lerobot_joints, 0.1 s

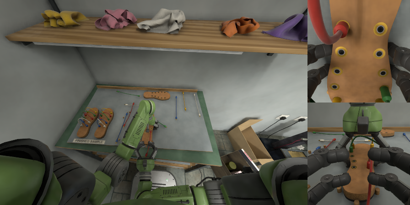R joints -98 -42 49 76 54 114 -31, 297 61 108, 100 8 -2, 8 -100 0, 21, tips 19 -18 131, 18 19 131, -18 19 131, -18 -19 131. L joints -21 -26 69 63 130 133 64, 433 62 27, 3 0 -100, -3 100 0, 61, tips 19 40 143, 18 -37 136, -18 -45 145, -18 49 147. Torso joints 708. Base. Camera 107 5 729, 62 4 -78, 6 -100 0
{"right_j1.pos": -98.1, "right_j2.pos": -42.1, "right_j3.pos": 48.8, "right_j4.pos": 76.4, "right_j5.pos": 53.9, "right_j6.pos": 114.2, "right_j7.pos": -30.8, "right_grip.pos": 17, "right_thumb_x.pos": 18.5, "right_thumb_y.pos": -18.3, "right_thumb_z.pos": 130.8, "right_index_x.pos": 18.4, "right_index_y.pos": 18.6, "right_index_z.pos": 130.5, "right_middle_x.pos": -18.4, "right_middle_y.pos": 18.9, "right_middle_z.pos": 130.8, "right_ring_x.pos": -18.4, "right_ring_y.pos": -18.8, "right_ring_z.pos": 131.1, "left_j1.pos": -21.4, "left_j2.pos": -25.8, "left_j3.pos": 69.2, "left_j4.pos": 63.2, "left_j5.pos": 130.2, "left_j6.pos": 133.2, "left_j7.pos": 63.9, "left_grip.pos": 48, "left_thumb_x.pos": 18.6, "left_thumb_y.pos": 39.8, "left_thumb_z.pos": 142.9, "left_index_x.pos": 18.4, "left_index_y.pos": -36.8, "left_index_z.pos": 136.4, "left_middle_x.pos": -18.4, "left_middle_y.pos": -45.5, "left_middle_z.pos": 145.4, "left_ring_x.pos": -18.4, "left_ring_y.pos": 49.4, "left_ring_z.pos": 146.9, "t1.pos": 708.2, "forward.pos": 0.0, "left.pos": 0.0, "turn_left.pos": 0.0}

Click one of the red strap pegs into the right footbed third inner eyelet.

{"right_j1.pos": -98.0, "right_j2.pos": -32.4, "right_j3.pos": 44.3, "right_j4.pos": 66.6, "right_j5.pos": 49.4, "right_j6.pos": 115.1, "right_j7.pos": -27.0, "right_grip.pos": 17, "right_thumb_x.pos": 18.5, "right_thumb_y.pos": -19.2, "right_thumb_z.pos": 131.4, "right_index_x.pos": 18.4, "right_index_y.pos": 18.3, "right_index_z.pos": 130.3, "right_middle_x.pos": -18.4, "right_middle_y.pos": 19.0, "right_middle_z.pos": 130.9, "right_ring_x.pos": -18.4, "right_ring_y.pos": -18.8, "right_ring_z.pos": 131.2, "left_j1.pos": -21.3, "left_j2.pos": -25.6, "left_j3.pos": 69.2, "left_j4.pos": 62.9, "left_j5.pos": 130.3, "left_j6.pos": 133.5, "left_j7.pos": 63.7, "left_grip.pos": 36, "left_thumb_x.pos": 18.5, "left_thumb_y.pos": 10.9, "left_thumb_z.pos": 134.9, "left_index_x.pos": 18.4, "left_index_y.pos": -2.0, "left_index_z.pos": 119.9, "left_middle_x.pos": -18.4, "left_middle_y.pos": -1.4, "left_middle_z.pos": 135.3, "left_ring_x.pos": -18.4, "left_ring_y.pos": 2.8, "left_ring_z.pos": 135.8, "t1.pos": 708.2, "forward.pos": 0.0, "left.pos": 0.0, "turn_left.pos": 0.0}
